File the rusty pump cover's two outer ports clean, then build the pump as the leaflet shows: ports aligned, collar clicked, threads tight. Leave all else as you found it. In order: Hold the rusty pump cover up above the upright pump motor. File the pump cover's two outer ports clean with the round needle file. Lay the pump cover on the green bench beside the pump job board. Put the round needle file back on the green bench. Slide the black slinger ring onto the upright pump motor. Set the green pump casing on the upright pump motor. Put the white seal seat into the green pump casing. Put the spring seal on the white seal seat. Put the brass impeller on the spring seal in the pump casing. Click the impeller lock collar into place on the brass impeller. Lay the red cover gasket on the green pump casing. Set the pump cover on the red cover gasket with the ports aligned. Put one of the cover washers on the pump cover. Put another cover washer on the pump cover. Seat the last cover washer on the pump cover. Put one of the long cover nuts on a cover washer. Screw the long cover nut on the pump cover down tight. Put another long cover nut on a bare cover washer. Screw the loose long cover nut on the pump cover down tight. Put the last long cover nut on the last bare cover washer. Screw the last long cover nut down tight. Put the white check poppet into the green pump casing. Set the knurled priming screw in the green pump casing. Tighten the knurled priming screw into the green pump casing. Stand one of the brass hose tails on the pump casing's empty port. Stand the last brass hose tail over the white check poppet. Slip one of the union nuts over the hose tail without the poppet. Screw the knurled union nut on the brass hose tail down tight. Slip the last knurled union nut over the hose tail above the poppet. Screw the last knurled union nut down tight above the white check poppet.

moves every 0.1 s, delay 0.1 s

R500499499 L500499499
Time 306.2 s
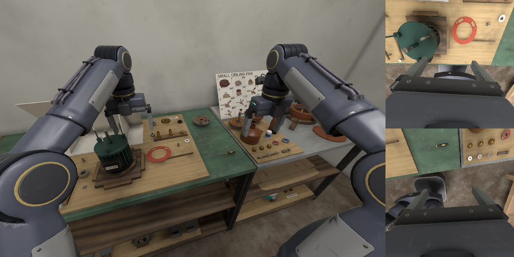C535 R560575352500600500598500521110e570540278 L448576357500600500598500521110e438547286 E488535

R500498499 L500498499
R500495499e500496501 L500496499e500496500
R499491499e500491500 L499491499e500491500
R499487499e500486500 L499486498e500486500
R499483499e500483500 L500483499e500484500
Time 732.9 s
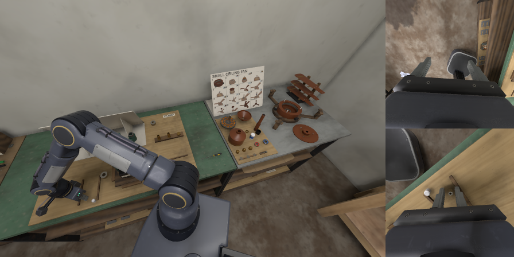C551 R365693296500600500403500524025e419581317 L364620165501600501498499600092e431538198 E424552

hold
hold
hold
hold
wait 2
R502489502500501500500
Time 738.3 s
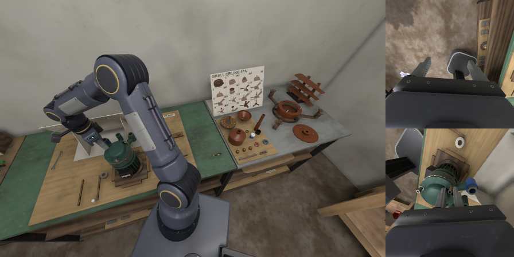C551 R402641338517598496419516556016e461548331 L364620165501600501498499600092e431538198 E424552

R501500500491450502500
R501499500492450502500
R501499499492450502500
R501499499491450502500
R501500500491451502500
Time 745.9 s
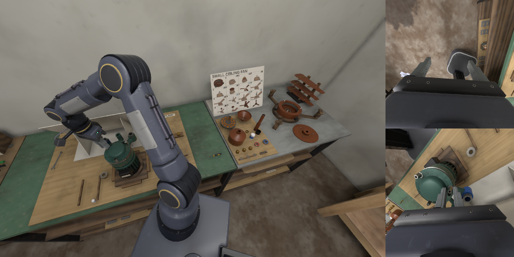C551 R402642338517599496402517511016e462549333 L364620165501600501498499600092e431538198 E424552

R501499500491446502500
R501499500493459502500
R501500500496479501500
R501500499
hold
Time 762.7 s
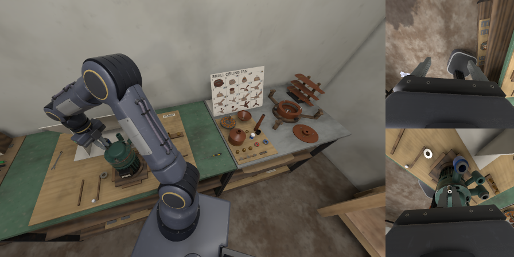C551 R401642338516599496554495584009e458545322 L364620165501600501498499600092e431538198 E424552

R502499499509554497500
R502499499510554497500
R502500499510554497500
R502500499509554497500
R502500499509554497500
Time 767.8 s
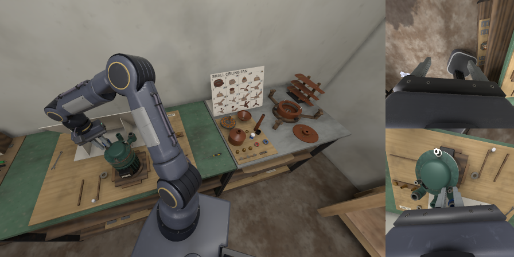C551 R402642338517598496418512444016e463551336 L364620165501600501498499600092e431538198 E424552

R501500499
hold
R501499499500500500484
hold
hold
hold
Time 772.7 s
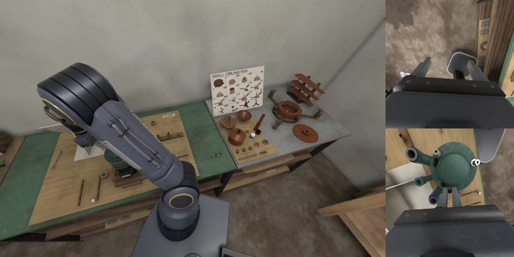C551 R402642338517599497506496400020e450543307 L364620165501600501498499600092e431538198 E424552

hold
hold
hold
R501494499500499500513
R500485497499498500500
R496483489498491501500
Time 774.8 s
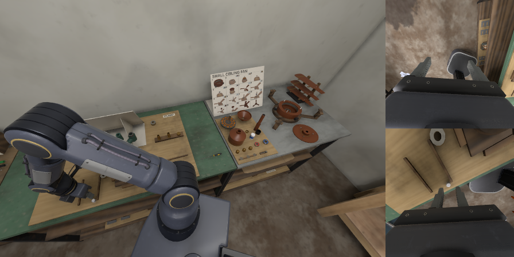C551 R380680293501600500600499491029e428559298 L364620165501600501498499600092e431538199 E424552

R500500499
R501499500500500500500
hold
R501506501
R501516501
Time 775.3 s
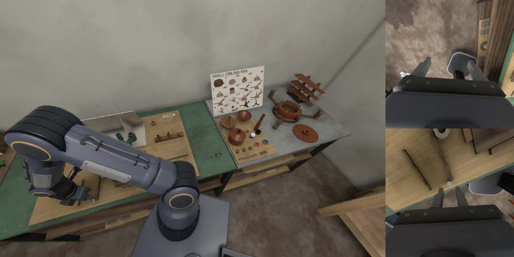C551 R379681292500600500600500494029e427560297 L364620165501600501498499600092e431538199 E424552

R501523501
R500521501
R501517501
R502514500
R501509500
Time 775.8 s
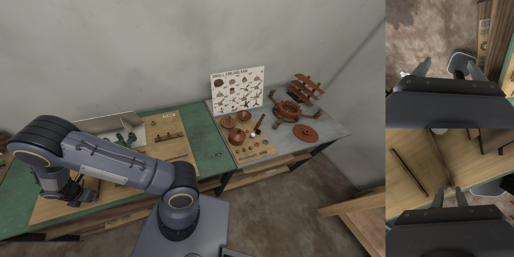C551 R380692293500600500600500494029e422567297 L364620165501600501498499600092e431538199 E424552

R501504500
hold
hold
R501499500500500500471
hold
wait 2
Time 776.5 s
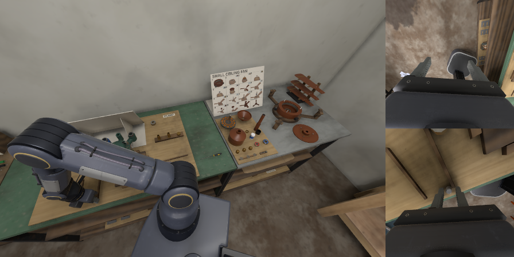C551 R380693293500600500600500493023e421568297 L364620165501600501498499600092e431538198 E424552

hold
hold
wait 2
R501488502
R502476506
R504468516500499500500
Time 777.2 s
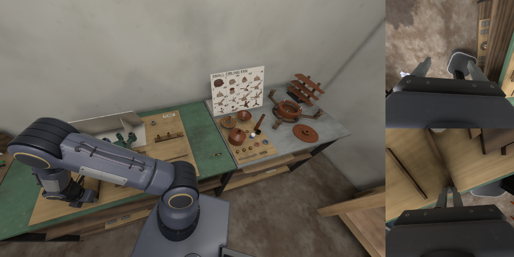C551 R380690293500600500600500493014e424564298 L364620165501600501498499600092e431538199 E424552

R507466526
R508462532500499500500
R509461533500499500500
R509461534500498500500
R509461535
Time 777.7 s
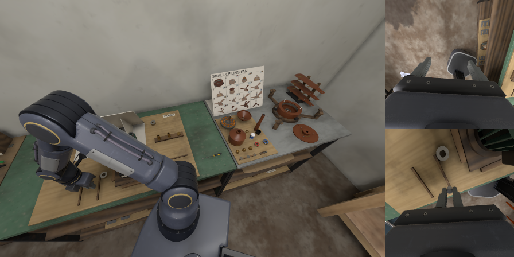C551 R383671308500600500600500496014e437552308 L364620165501600501498499600092e431538198 E424552

R509463535500499499500
R509463536500498500500
R509463537500498500500
R509465537
R510467538501499499500
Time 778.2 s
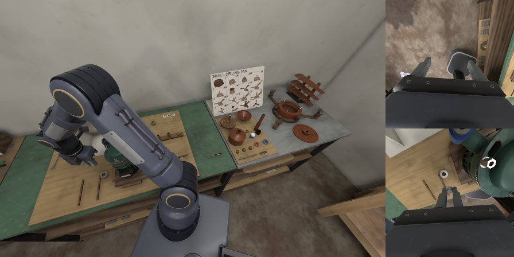C551 R388649329500600500600500499014e451545316 L364620165501600501498499600092e431538198 E424552

R510468539501498500500
R510473539500498500500
R510479539500498500500
R508489532
R506495524
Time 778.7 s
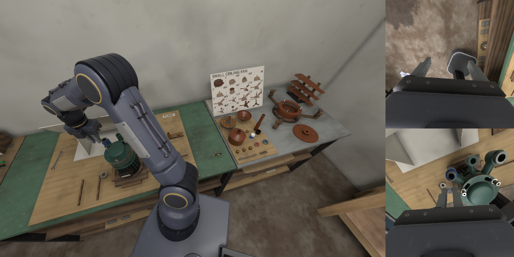C551 R392637347500600500600500502014e458544321 L364620165501600501498499600092e431538198 E424552

R504498513
hold
hold
R501499499500499500500
hold
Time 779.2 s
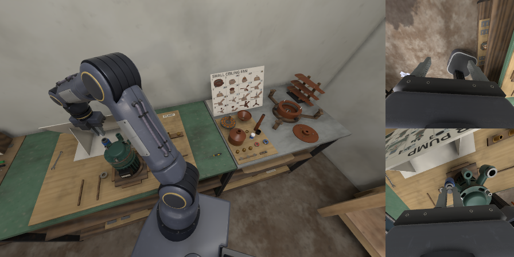C551 R393636352500600500600500503014e458544322 L364620165501600501498499600092e431538198 E424552

hold
R500507496e498502503
R500514494
R501515495
R501511496
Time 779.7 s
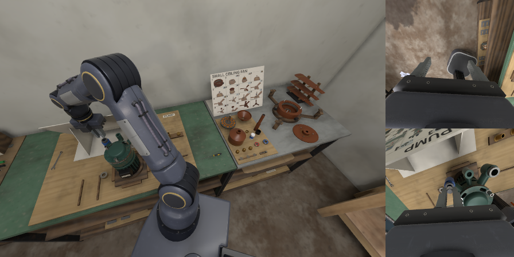C551 R393640351500600500600500503014e457545323 L364620165501600501498499600092e431538198 E424552

R501508498
R501505499
hold
hold
hold
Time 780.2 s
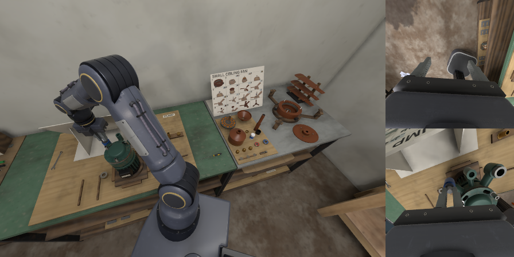C551 R393644350500600500600500503014e456546323 L364620165501600501498499600092e431538198 E424552

hold
R501502500
R501504499
R502503499
hold
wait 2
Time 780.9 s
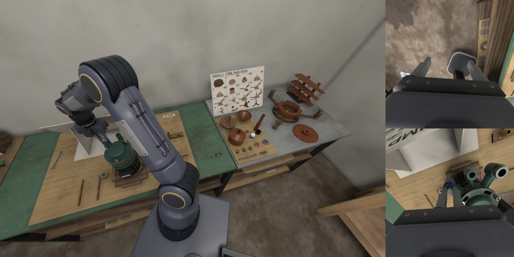C551 R394645350500600500600500503014e456546323 L364620165501600501498499600092e431538198 E424552

R501499500500500500511
hold
hold
hold
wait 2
R501498499500500500516
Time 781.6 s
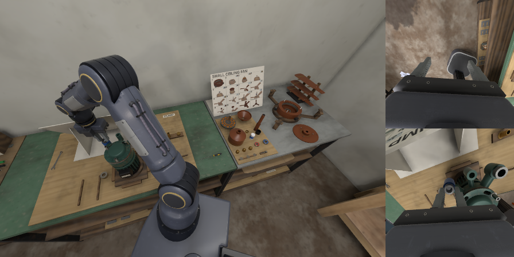C551 R394645350500600500600500503025e456546323 L364620165501600501498499600092e431538198 E424552

R502488500
R506478502500498500500
R520479510500490500500
R534488517500480500500
R544496522500473500500
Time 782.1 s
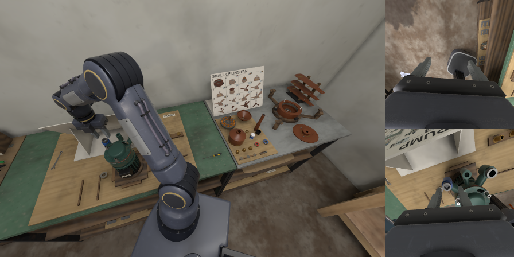C551 R399638353500600500599500513041e464543324 L364620165501600501498499600092e431538198 E424552

R548500524500469500500
R549502523500469500500
R550503524500469500500
R549507524500470500500
R547513523500471499500
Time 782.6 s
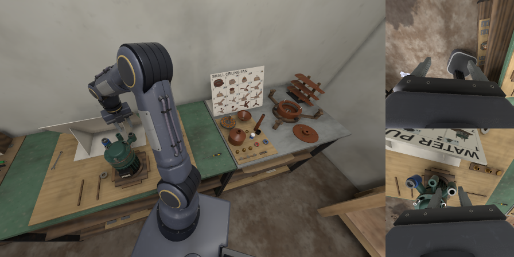C551 R424639365499600500578500563041e480539326 L364620165501600501498499600092e431539198 E424552

R545521522500472499500
R542527520500474500500
R542532520501475500500
R540533520501476500500
R540533519500475500500
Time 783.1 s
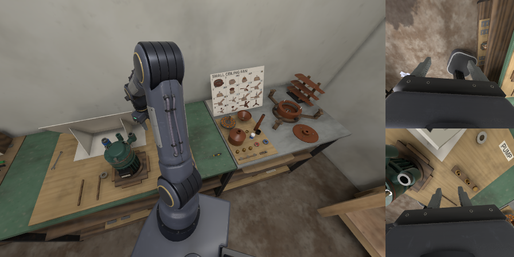C551 R447652377500600500539500592041e483542331 L364620165501600501498499600092e430539198 E424552

R539532519500476500500
R540533519501476500500
R539533519501476500500
R536531518500477500500
R534528516500478500500
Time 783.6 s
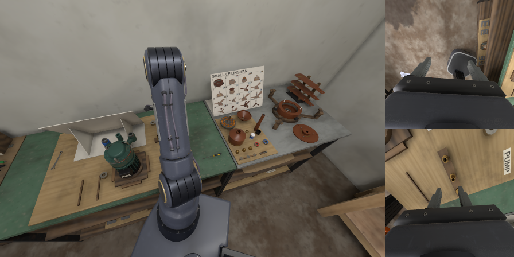C551 R467671387500600500495500600041e484551344 L364620165501600501498499600092e430539198 E424552

R528522512501483500500
R521516509501488500500
R511509505500493500500
hold
hold
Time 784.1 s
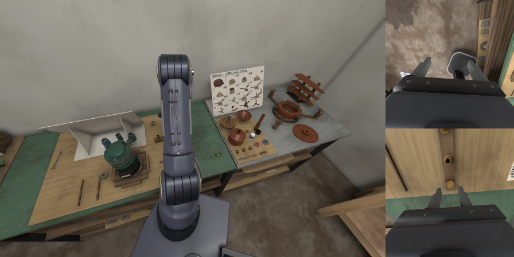C551 R478680393500600499472500596041e488556350 L364620165501600501498499600092e430539198 E424552

hold
R501499499
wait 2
R500498498
hold
R501499499
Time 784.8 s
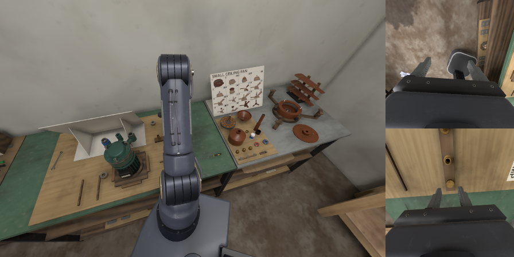C551 R478680392500600500472500596041e488556350 L364620165501600501498499600092e430539198 E424552

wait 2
R500509499
R500518499
R500521500
R500519500
R501514500
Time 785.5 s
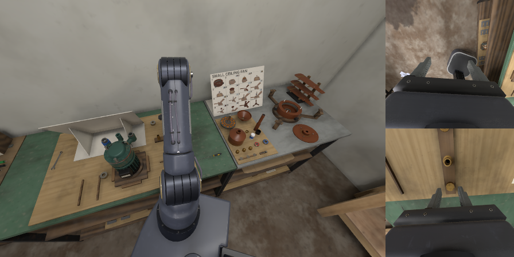C551 R478687393500600499472501596041e487562354 L364620165501600501498499600092e430539198 E424552

R501511499501500500500
R501508499
R501505499
hold
hold
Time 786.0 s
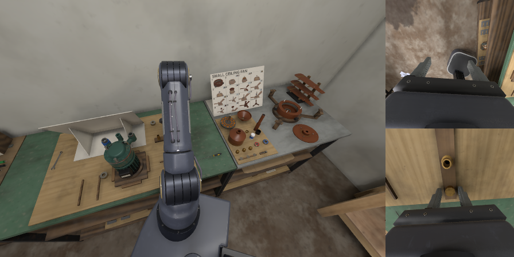C551 R478692393500600500472500596041e486564356 L364620165501600501498499600092e430539198 E424552

R500499499500500500460
hold
hold
hold
hold
hold
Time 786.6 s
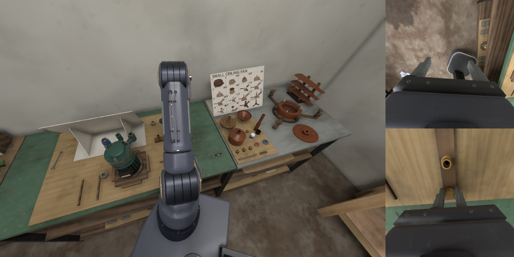C551 R478692393500600500472500596024e486564356 L364620165501600501498499600092e430539198 E424552

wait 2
R500486499
R497473498500499500500
R486464492500492500500
R475462485500485500500
R468461482500482500500
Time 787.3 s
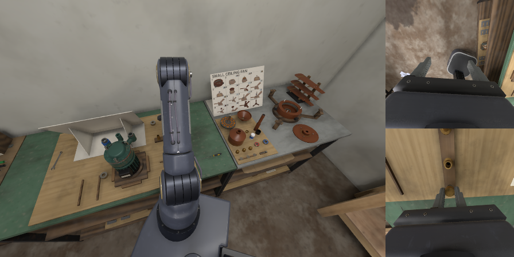C551 R473681391500600500464500593024e486555348 L364620165501600501498499600092e430539198 E424552

R465462481500482500500
R465461480500481500500
R464460480500480500500
R464460480499480500500
R464461480499481500500
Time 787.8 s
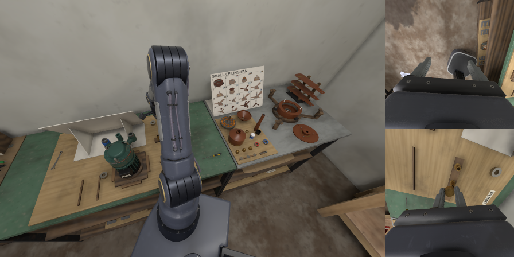C551 R453658380500600500432500573024e486544335 L364620165501600501498499600092e430539198 E424552

R464462480500481500500
R463462480500480501500
R461464479500479501500
R460470478499479500500
R455478476500476500500
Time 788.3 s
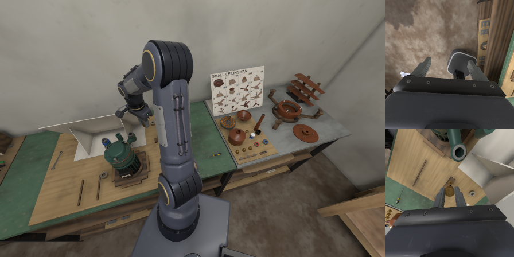C551 R432639369500600500410500543024e486540329 L364620165501600501498499600092e430539198 E424552

R453488475500474500500
R454494475500473500500
R459499477500475500500
R470504483500483501500
R479507488500491501500
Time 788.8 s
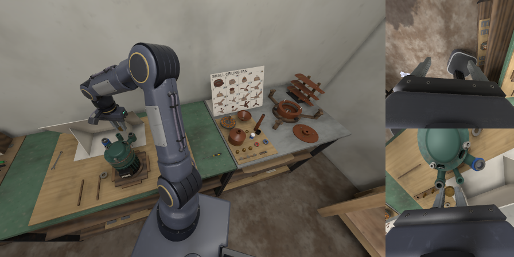C551 R411637358501600500400501503024e476544333 L364620165501600501498499600092e431538198 E424552

R490504494500496501500
hold
R501499499
hold
R501501500
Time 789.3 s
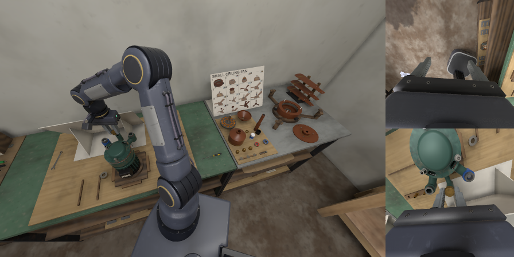C551 R407638356500600500400500497024e474545334 L364620165501600501498499600092e431538198 E424552

R501506504
R501511508
R500511507
R501509504
R501506501
